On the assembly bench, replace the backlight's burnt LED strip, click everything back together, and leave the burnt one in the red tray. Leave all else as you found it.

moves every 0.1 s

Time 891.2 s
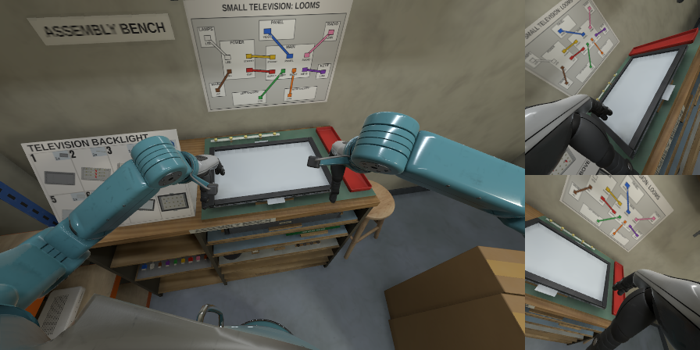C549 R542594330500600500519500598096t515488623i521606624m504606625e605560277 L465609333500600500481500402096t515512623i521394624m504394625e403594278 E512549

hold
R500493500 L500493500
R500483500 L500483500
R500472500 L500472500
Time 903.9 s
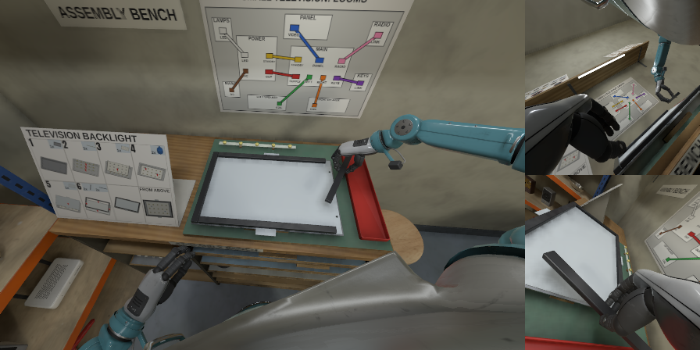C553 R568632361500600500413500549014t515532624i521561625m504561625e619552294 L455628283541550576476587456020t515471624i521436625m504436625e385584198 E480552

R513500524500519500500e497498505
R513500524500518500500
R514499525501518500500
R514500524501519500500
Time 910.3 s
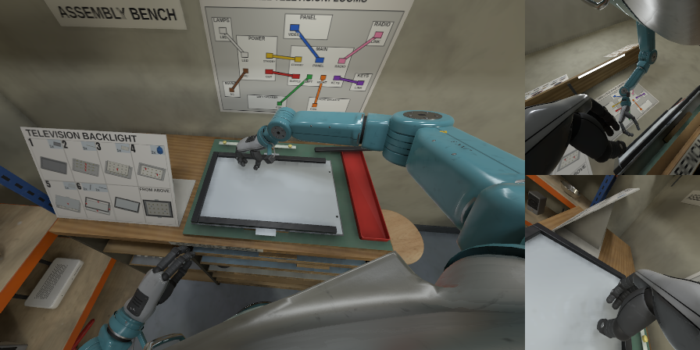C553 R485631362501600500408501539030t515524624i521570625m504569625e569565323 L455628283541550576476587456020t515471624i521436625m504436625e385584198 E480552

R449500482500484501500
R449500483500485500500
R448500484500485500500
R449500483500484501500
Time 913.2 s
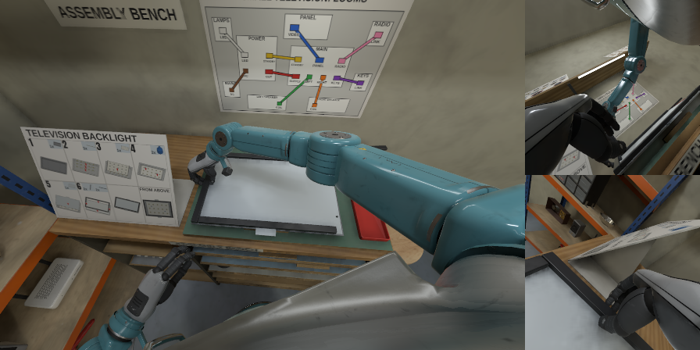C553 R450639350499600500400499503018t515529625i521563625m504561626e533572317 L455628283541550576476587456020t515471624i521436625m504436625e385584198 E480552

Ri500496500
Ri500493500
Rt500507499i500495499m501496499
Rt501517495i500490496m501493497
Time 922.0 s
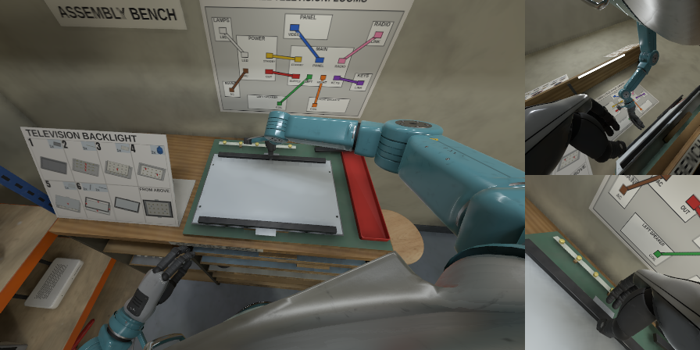C553 R506634381500600500503500600031t516524624i521569626m504570626e569569321 L455628283541550576476587456020t515471624i521436625m504436625e385584198 E480552

R501516500
R501513501501499500500
R501509500
hold
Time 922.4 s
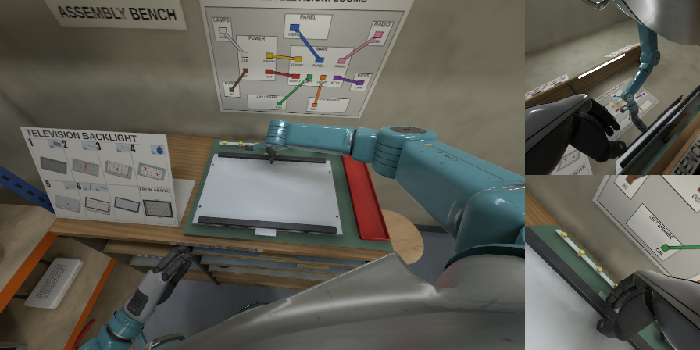C553 R507639381500600500502500600031t516524624i521569626m504569626e568572320 L455628283541550576476587456020t515471624i521436625m504436625e385584198 E480552

hold
Rt499505500i500494500m500494500
hold
Rt500505500i500493500m500494500
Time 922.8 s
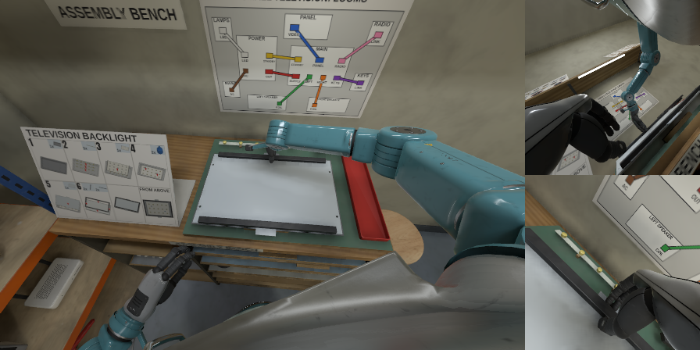C553 R507639381500600501502499600024t515527624i521566626m504565626e568572320 L455628283541550576476587456020t515471624i521436625m504436625e385584198 E480552

Rt500505500i500493500m500494500
Ri500493500m500494500
Rt500504500i500497499m500499499
Rt500505498i500493497m500497498
Rt501515495i499488495m501494497
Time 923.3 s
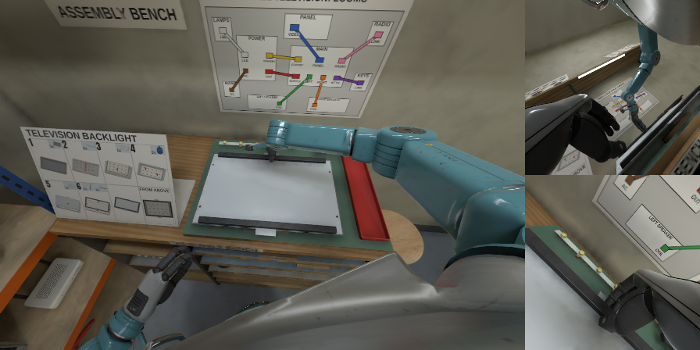C553 R507639381500600501502499600016t515531624i521562626m504562626e568572320 L455628283541550576476587456020t515471624i521436625m504436625e385584198 E480552

Rt502523491i499482493m501490496
Rt503525491i499481493
R500500499
R500498499i499481493
R500497499t502524491
R500495499m500490496
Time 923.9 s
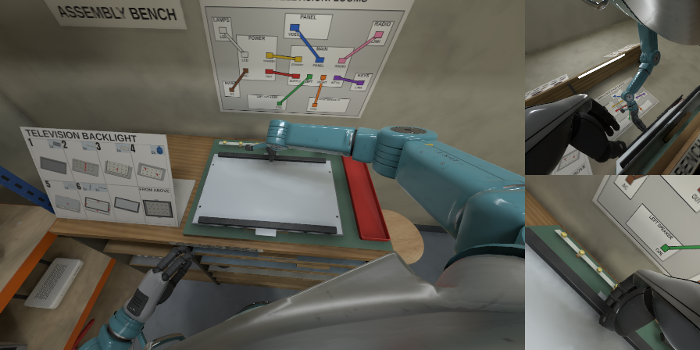C553 R507639381500600500502500600014t516532624i521561626m505561626e568571320 L455628282541550576476587456020t515471624i521436625m504436625e385584198 E480552

hold
hold
R500499501
hold
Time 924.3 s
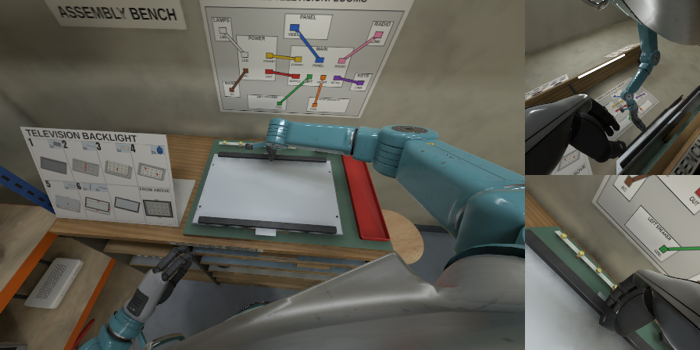C553 R507638381500600500502500600014t515532624i521561626m504561625e569571320 L455628283541550576476587456020t515471624i521436625m504436625e385584198 E480552

hold
R501487500
R506476501
R524479505e523485501
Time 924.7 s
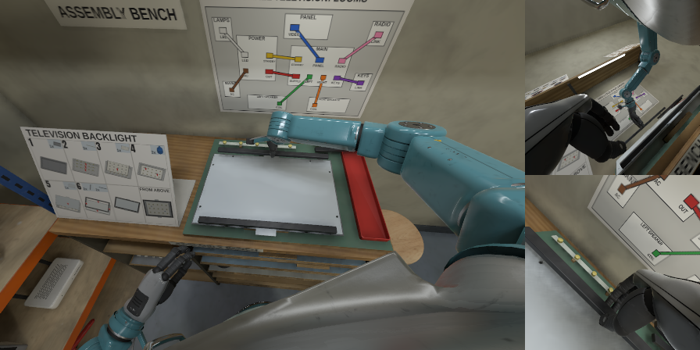C553 R508633381500600501502499600014t515532624i521561626m504561625e571569321 L455628283541550576476587456020t515471624i521436625m504436625e385584198 E480552

R541490508500499500500
R551497510
R553500510499499500500
R553500510499498500500
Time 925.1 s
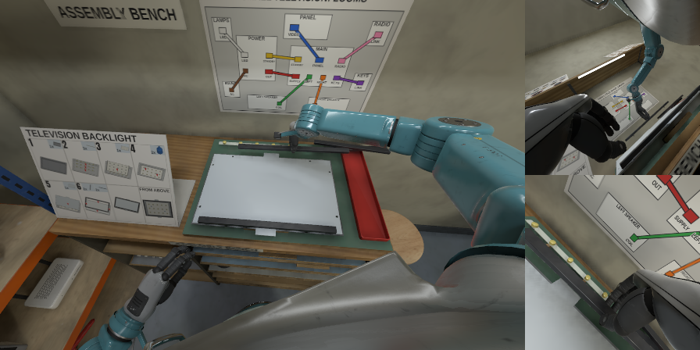C553 R530631386500600500500500600014t515532624i521561626m504561625e585565318 L455628283541550576476587456020t515471624i521436625m504436625e385584198 E480552

R553499510
R553500510500499500500e528488489
R552500510500499500500
R552500511500498500500
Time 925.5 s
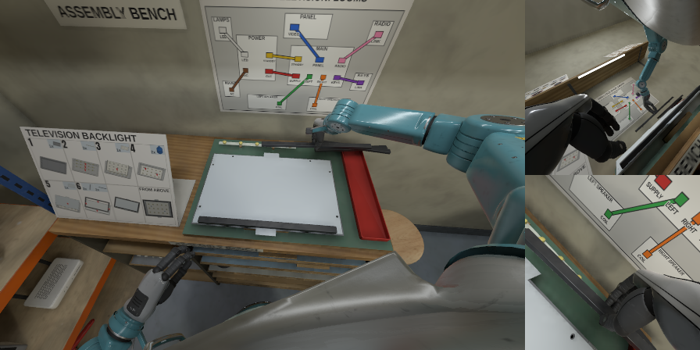C553 R552630390500600500498500600014t515532624i521561626m504561625e597560313 L455628283541550576476587456020t515471624i521436625m504436625e385583198 E480552

R553499510
R553499510500499500500
R553500510500499500500
R552500510
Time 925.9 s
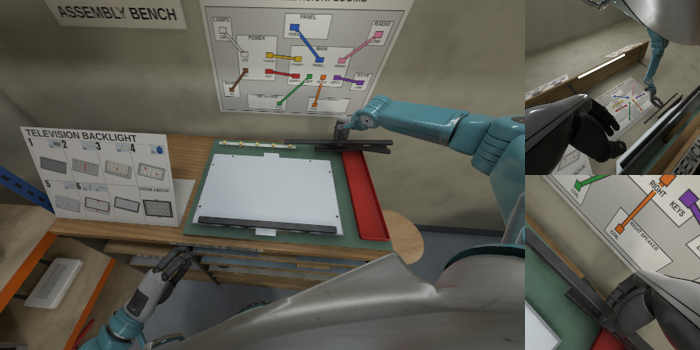C553 R574630395500600500496500600014t515532624i521561626m504561625e604558309 L455628283541550576476587456020t515471624i521436625m504436625e385583198 E480552

R549500510501499500500
R538504508
R524508505500499499500
R511507502500499499500
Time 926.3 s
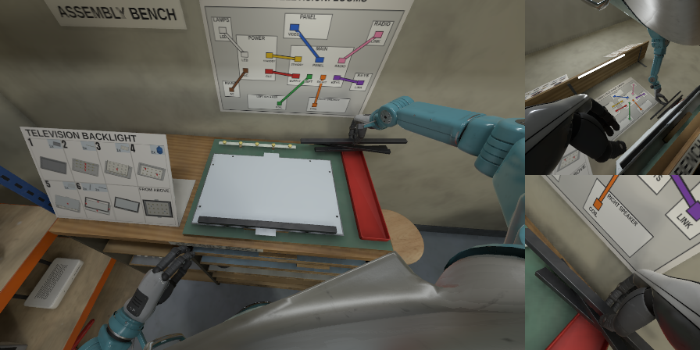C553 R588632398500600500495500600014t515532624i521561626m504561625e605558308 L455628283541550576476587456020t515471624i521436625m504436625e385583198 E480552

hold
hold
hold
R500504500
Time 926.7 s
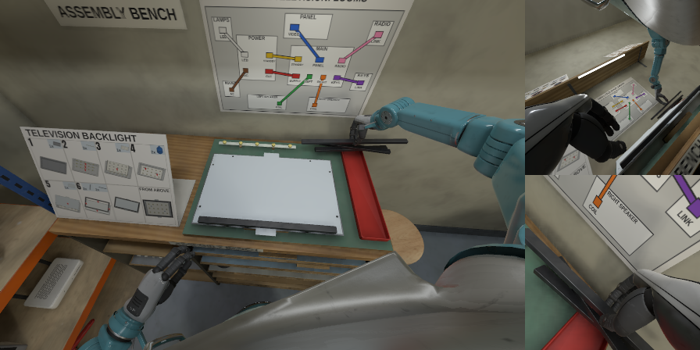C553 R588633398500600501495499600014t515532624i521561626m504561625e605558308 L455628283541550576476587456020t515471624i521436625m504436625e385584198 E480552

R499507500500500501500
R499509499
R499508499
hold
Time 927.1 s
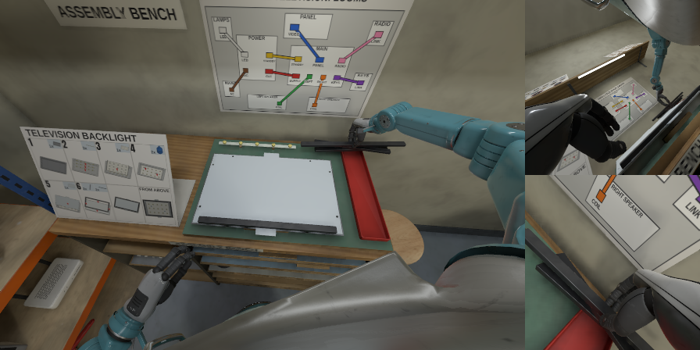C553 R588636398499600500495500600014t515532624i521561626m504561625e604560308 L455628283541550576476587456020t515471624i521436625m504436625e385583198 E480552

hold
R500500500
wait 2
Rt501513496i500491497m500496498
Rt501500500i500499500m500499500
Rt500499500i500501500m500501500
Rt500499500i500502500m500502500
Rt500499500i500502500m500503500
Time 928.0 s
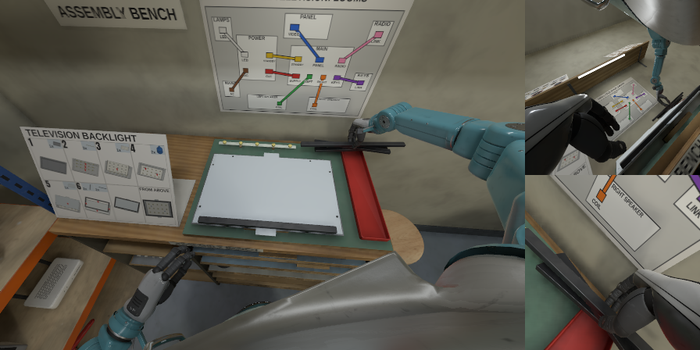C553 R588636398499600500495499600018t515529625i521563626m504562626e604560308 L455628283541550576476587456020t515471624i521436625m504436625e385584198 E480552

Rt500498500i500503500m500503500
Rt500493500i500507500m500507500
Rt500494500m500505500
Rt500497500i500504500
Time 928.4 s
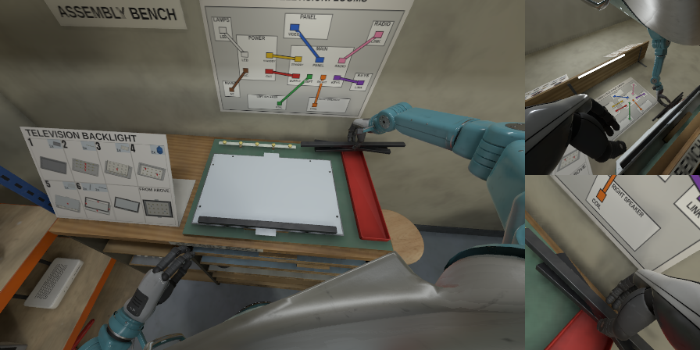C553 R588636398499600500495500600031t515523625i521569626m504569626e604560308 L455628283541550576476587456020t515471624i521436625m504436625e385583198 E480552

hold
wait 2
R498493498e504493499
R495481495e510486496
R487475487
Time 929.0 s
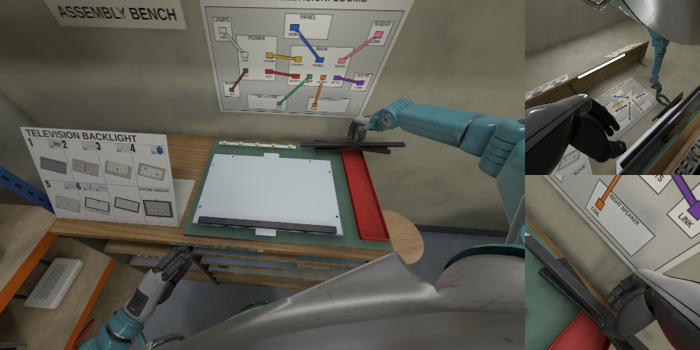C553 R587633397499600501495499600030t515524625i521570626m504569626e606557307 L455628283541550576476587456020t515471624i521436625m504436625e385584198 E480552

R474479475499501500500
R465486466
R461493462500501500500
R460499461
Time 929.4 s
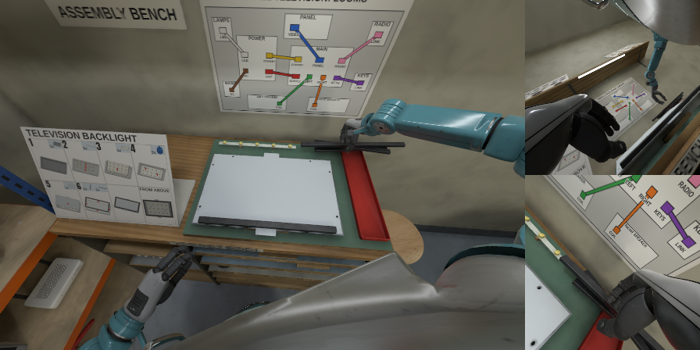C553 R572626382500600501496499600030t515524625i521570626m504569626e613553302 L455628283541550576476587456020t515471624i521436625m504436625e385584198 E480552

R459501461499501501500
R460501461
R460500461499501500500
R460500461
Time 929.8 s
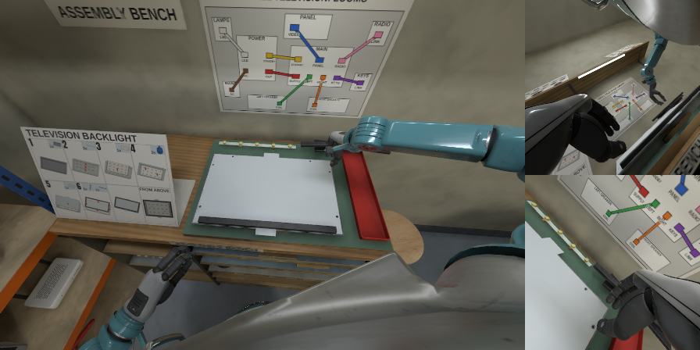C553 R556626365500600500498500600030t515524625i521570626m504569626e614554300 L455628283541550576476587456020t515471624i521436625m504436625e385584198 E480552

R460500462500501500500e491507508
R460501462
R460500462499501500500
R460501461499501500500
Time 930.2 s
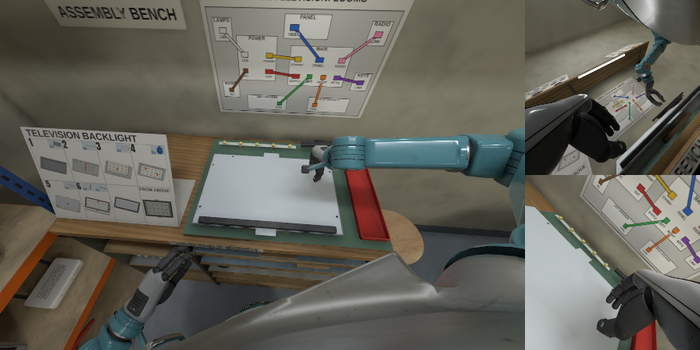C553 R539626349500600500499500600030t515524625i521570626m504569626e609558304 L455628283541550576476587456020t515471624i521436625m504436625e385584198 E480552

R460501462499501500500
R459501462499501500500
R458502464e464524517
R458503464500501499500e458525517
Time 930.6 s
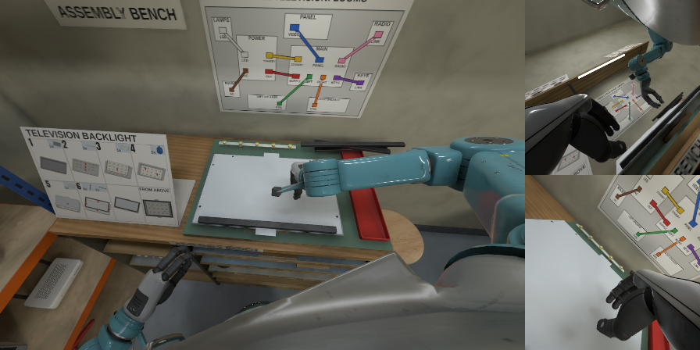C553 R522627333499600500501500600030t515524625i521570626m504569626e598568310 L455628283541550576476587456020t515471624i521436625m504436625e385583198 E480552

R457503465e454526514
R459504463500501500500e452527508
R462504461499501500500
R470507465
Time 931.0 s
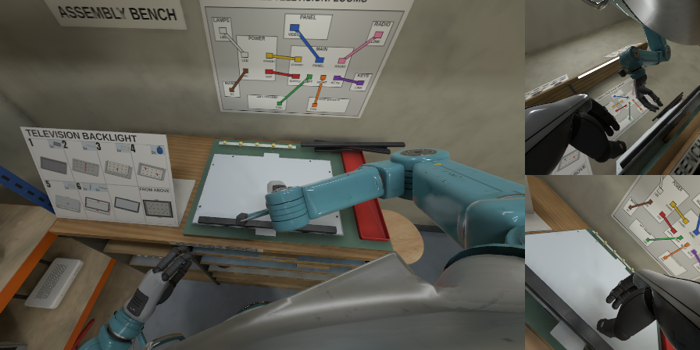C553 R506628317500600500502500600030t515524625i521570626m504569626e578580313 L455628283541550576476587456020t515471624i521436625m504436625e385584198 E480552

R481515476
R491515487
R497508495500500500500
R499502499
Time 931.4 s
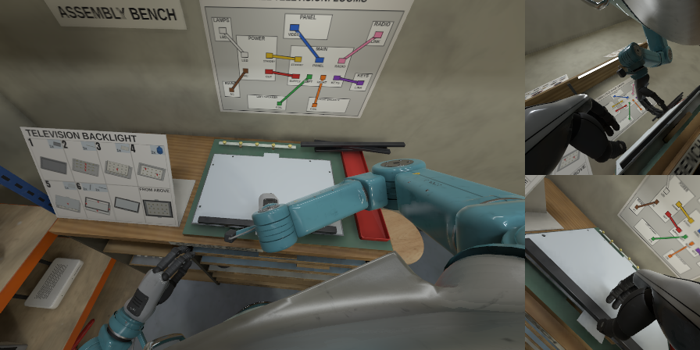C553 R502633312500600500502500600030t515524625i521570626m504569626e571585311 L455628283541550576476587456020t515471624i521436625m504436625e385584198 E480552

hold
hold
R501507501
R501513501
R501516500
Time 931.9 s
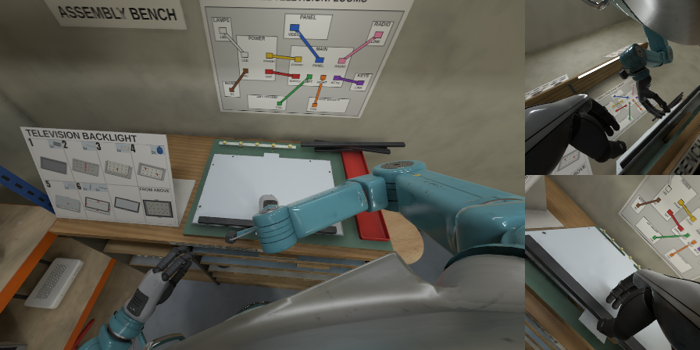C553 R502636312500600500502500600030t515524625i521570626m504569626e571586310 L455628283541550576476587456020t515471624i521436625m504436625e385584198 E480552

R500514500e499502499
R500508500
hold
R500501500
Ri500500499
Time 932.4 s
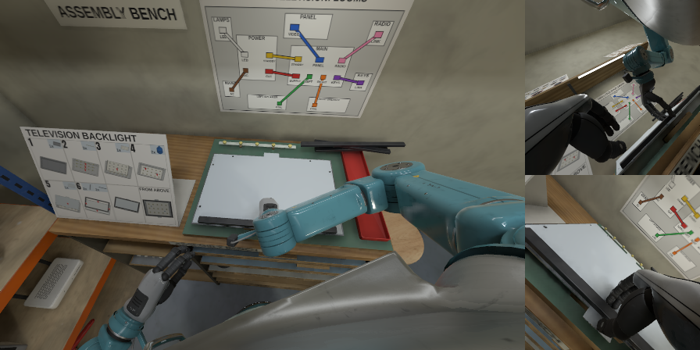C553 R502639312500600500502500600030t515524625i521569626m504569626e571586310 L455628283541550576476587456020t515471624i521436625m504436625e385583198 E480552

hold
Rt500506500i500494500m500494500
Ri500496500
Rt500506500i500496500m500494500
Rt500505500i500495500m500494500
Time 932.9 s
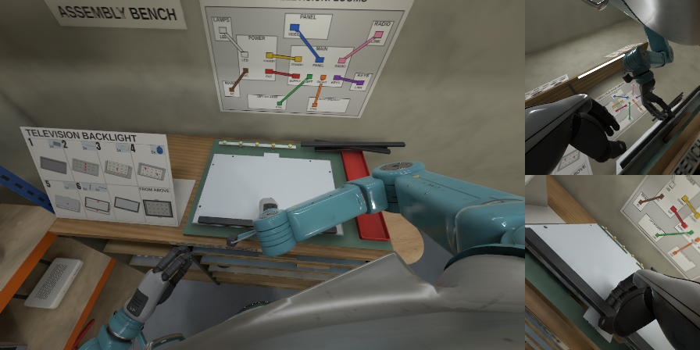C553 R502639312500600500502500600021t515528625i521565625m504564626e571586310 L455628283541550576476587456020t515471624i521436625m504436625e385584198 E480552

Rt500505500m500499500
Rt500505500i500495500
Rt500506498i500497499m500497499
Rt501515495i499491496m500493497
Rt502523491i499484494m500489496
Rt503525490i499483494m501489496
R500500500
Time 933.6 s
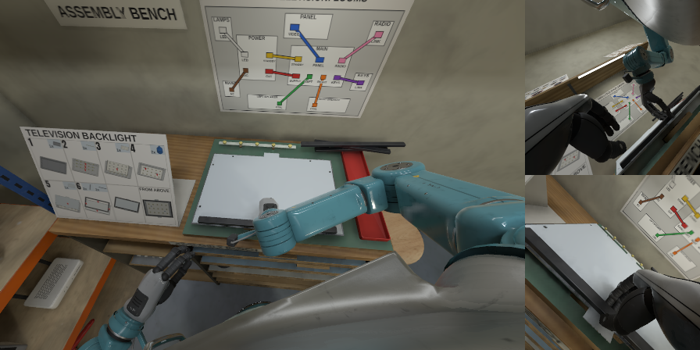C553 R502639312500600500502500600014t515533624i521562625m504562625e571586310 L455628283541550576476587456020t515471624i521436625m504436625e385583198 E480552

R500498500500501500500
R500496500
R500495500
hold
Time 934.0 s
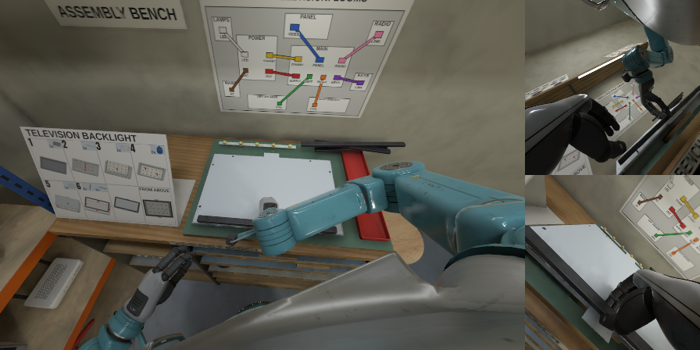C553 R502638312500600500503500600014t516533624i521562625m505562626e571586310 L455628283541550576476587456020t515471624i521436625m504436625e385583198 E480552

R500498500
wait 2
R500500500
R500498500
R500487500
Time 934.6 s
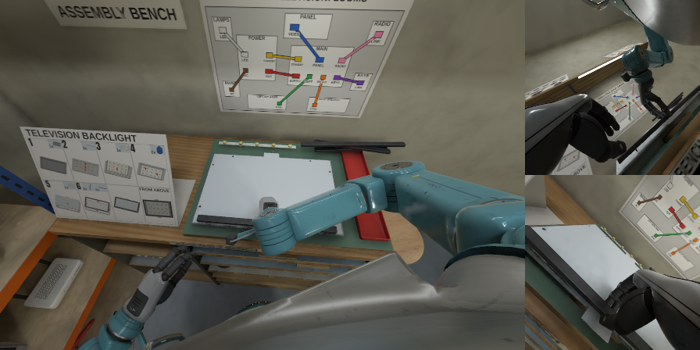C553 R502638312500600500503500600014t516533624i521562625m505562626e571586310 L455628283541550576476587456020t515471624i521436625m504436625e385583198 E480552

R502475502
R512474513
R525481524e530478506
R535490533500501500500e542473502
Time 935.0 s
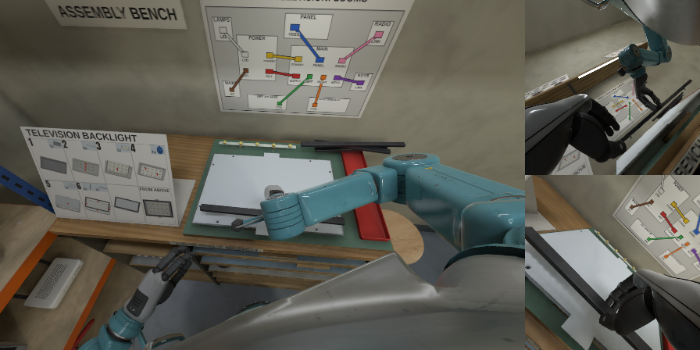C553 R507628317500600500503500600014t516533624i521562625m505561626e577581313 L455628283541550576476587456020t515471624i521436625m504436625e385583198 E480552

R540497537e547472496
R541500539500501500500e546473492
R541500540500501500500e542474489 L502501500
R541499540500501500500e537475487 L512505502503500499500
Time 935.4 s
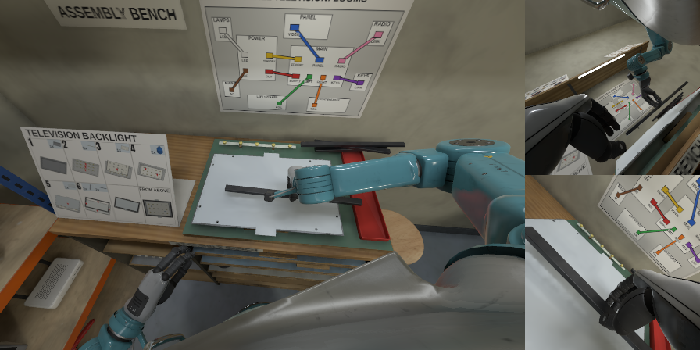C553 R524628333500600500505500600014t516533624i521562625m505561626e596569310 L455628283541550576476587456020t515471624i521436625m504436625e385584198 E480552

R541499540e532475487 L524510504505500497500
R542500539500501500500 L536515505507500495500
R542500540501502500500 L544518507509500495500
R541500540 L548519508511500494500
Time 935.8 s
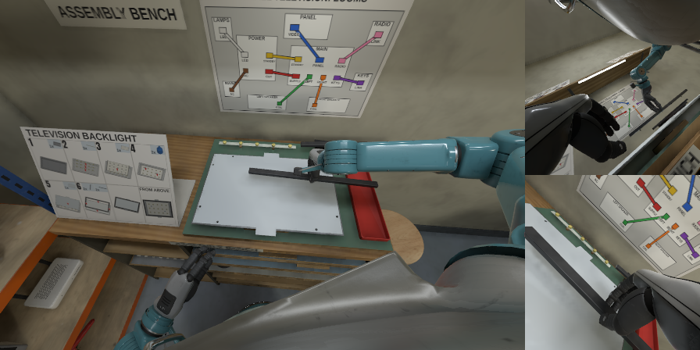C553 R541628351500600500506500600014t516533624i521562625m505561626e608560305 L469634285544539581481592465020t515471624i521436625m504436625e396596203 E480552

R541500539500501500500 L547518508510500494500
R541499539500501500500t501524490m500489495 L544516511507500496500
R541499539 L539514514505500498500
R541500540501501500500 L534511517
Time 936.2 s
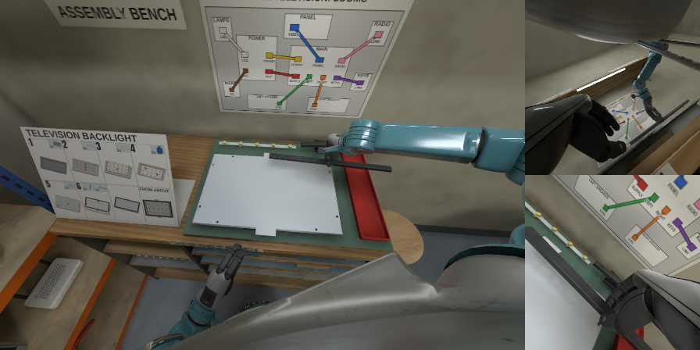C553 R558628367500600499507501600014t516533624i521562625m504561626e612556302 L487640290546526585487597477020t515471624i521436625m504436625e415608213 E480552

R541500540501502500500 L530508518
R541499539e498495504 L524506517
R540499539500501500500 L519505513
R541499539 L510503508
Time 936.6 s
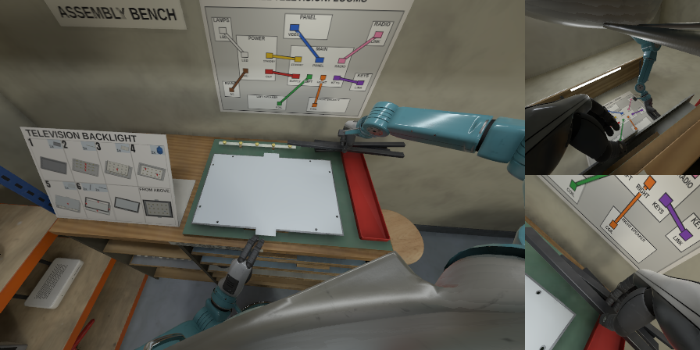C553 R575628385500600499509501600014t516533624i521562625m504561626e611554303 L498643297546525585488597478020t515471624i521436625m504436625e425611220 E480552

R539501537501501500500 L503501503
R530504529
R519508519
R509507509
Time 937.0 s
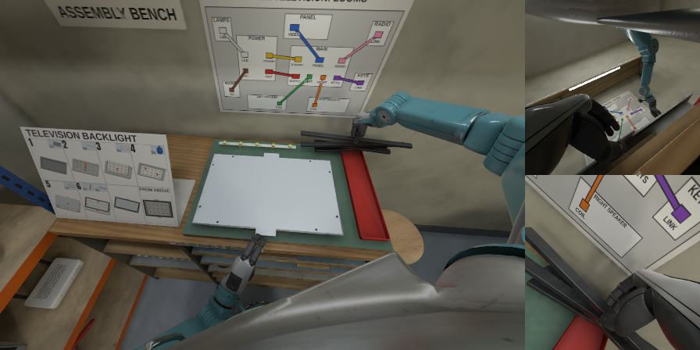C553 R588629397500600500510500599014t516533624i521562625m504561626e606557307 L499643298546526585487597477020t515471624i521436625m504436625e426611220 E480552

R503503502500501499500
hold
R499500500
hold
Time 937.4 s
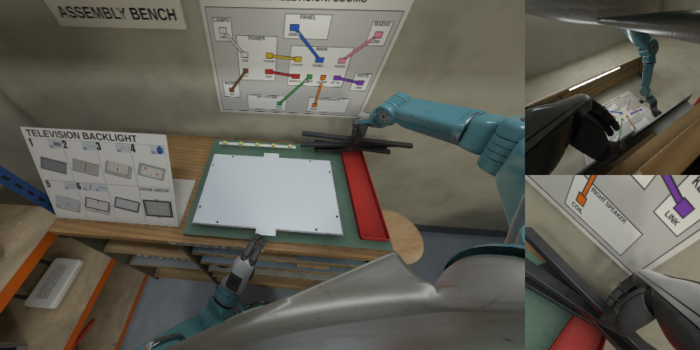C553 R589630398500600500511500599014t516533624i521562625m504561626e606557308 L499643298546526585487597477020t515471624i521436625m504436625e426611220 E480552

hold
hold
R500503499500499501500
R499507499500498501500
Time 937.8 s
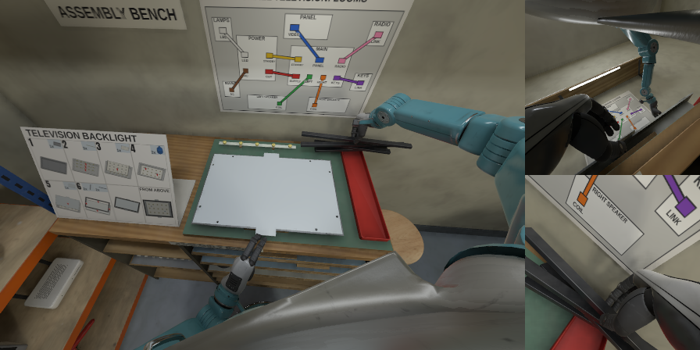C553 R588631398500600500510500599014t516533624i521562625m504561626e606557308 L499643298546526585487597477020t515471624i521436625m504436625e426611220 E480552

R499509500
R500507500500498500500
R500504500
hold
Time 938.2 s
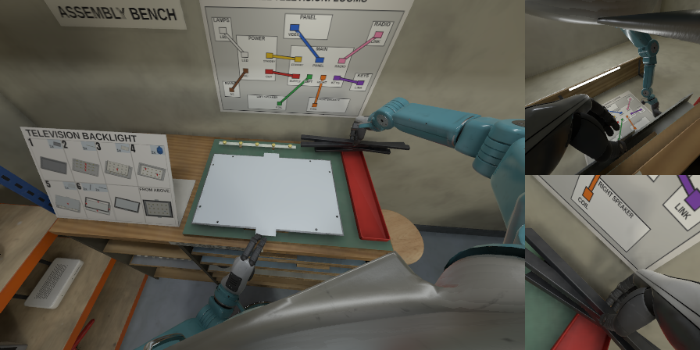C553 R588633398500600500508500600014t516532624i521562625m504561626e605559308 L499643298546526585487597477020t515471624i521436625m504436625e426611220 E480552

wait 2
Rt500512496i500491497m500495498
Rt500501500i500499500m500499500
Rt500499500i500501500m500501500
Rt500499500i500502500m500502500
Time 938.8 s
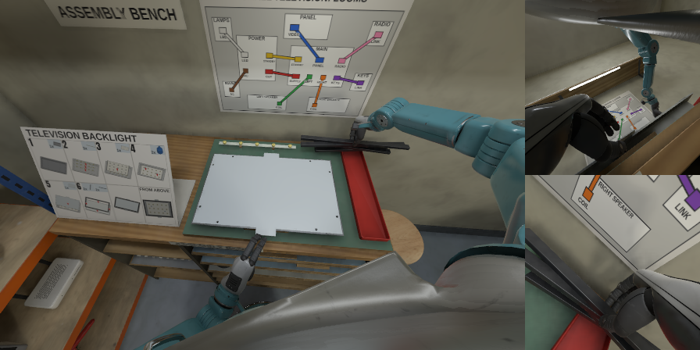C553 R588633398500600500508500600017t515530624i521562626m504562626e605559308 L499643298546526585487597477020t515471624i521436625m504436625e426611220 E480552

Rt500499500i500503500m500503500
Rt500498500i500503500m500503500
Rt500494500i500506500m500506500
Rt500495500i500504500
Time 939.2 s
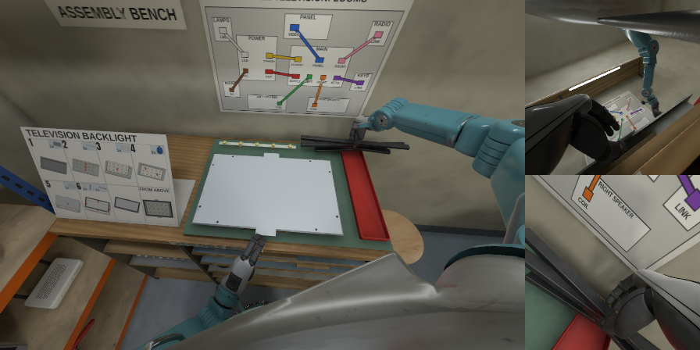C553 R588633398500600500508500600026t515526624i521568626m504567626e605559308 L499643298546526585487597477020t515471624i521436625m504436625e426611220 E480552

hold
hold
R500493499m500500499 L503500505
R500480497 L506501513500500499500
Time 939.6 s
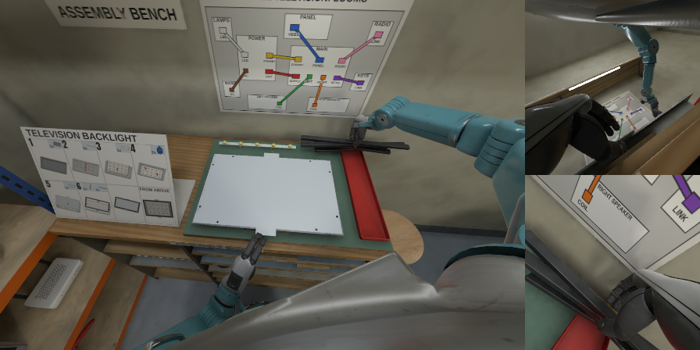C553 R588631397500600500508500600030t515524624i521569626m504569625e605558308 L499643299546526585487597477020t515471624i521436625m504436625e427611221 E480552

R500474490500497500500 L508501518
R499478480500491500500 L507500517
R499486470500486500500 L504500512e505498513
R498491463500483500500
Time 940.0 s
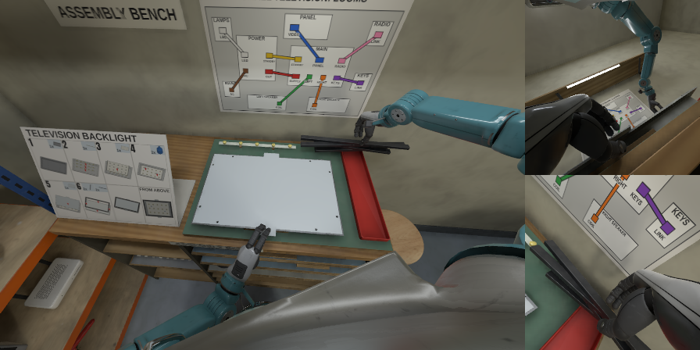C553 R588623388500600500494500600030t515524624i521569626m504569625e614552301 L502643306546525585488597478020t515471624i521436625m504436625e431611226 E480552

R498494459500481500500 L501500501
R498495457500480501500
R498496462499483501500
R498498470499487500500
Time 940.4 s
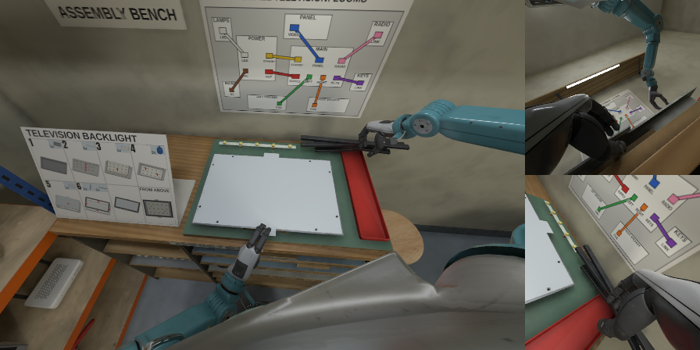C553 R587621372500600501469499595030t515524624i521569626m504569625e623545290 L502643306546525585488597477020t515471624i521436625m504436625e431611227 E480552

R498499481499491500500
hold
R500500498
hold
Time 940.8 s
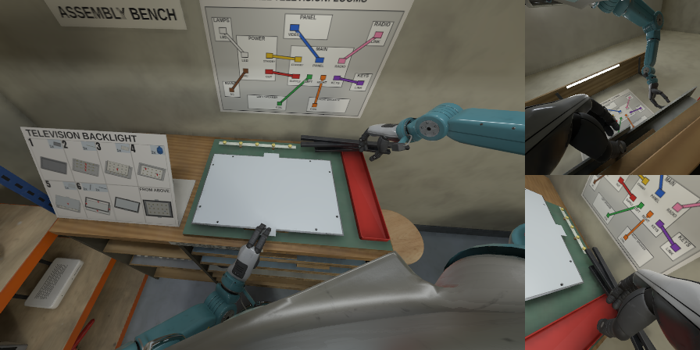C553 R587621368500600500464500593030t515524624i521569626m504569625e625543287 L502643306546526585488597477020t515471624i521436625m504436625e431611227 E480552

hold
Rt500499500i500502500
Rt500491502i499511502m500492496
Rt500479502i497523502m501479478
Rt500471500i495531499m502477463
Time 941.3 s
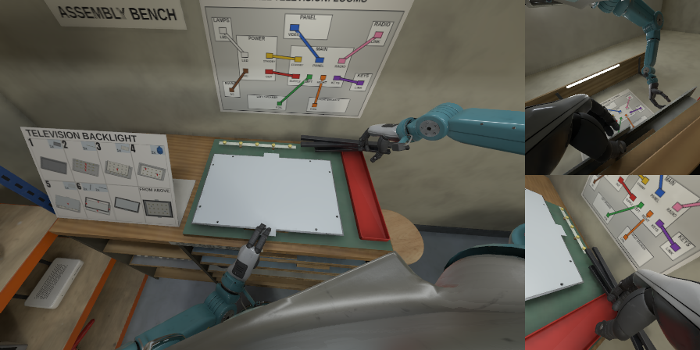C553 R587621369500600500464500593039t515516626i520581628m505559618e625543287 L502643306546526585488597477020t515471624i521436625m504436625e431611227 E480552

Rt500473497i495525496m501486460
Rt500482496i498514496m500494472
Ri499506498m501499487
Rm501499494
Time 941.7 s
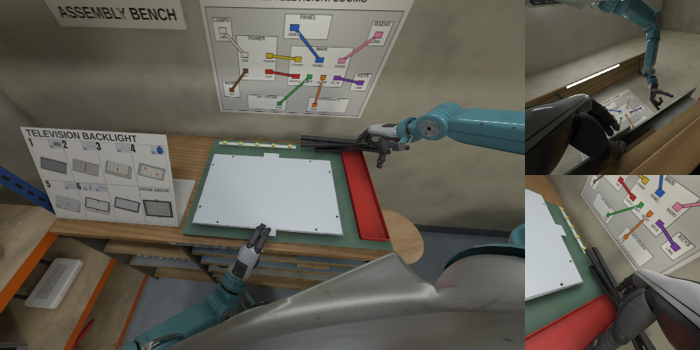C553 R587621369500600500464500593070t515489623i516605624m506544577e625543287 L502643306546526585488597477020t515471624i521436625m504436625e431611227 E480552

hold
R500500499500499500500t500508502i499492502 Lt500497500i500503500m500502500
R499501494500495500500t500514502i499488502 Lt500494500i500505500m500505500
R498502488500490500500t500516499i499488501
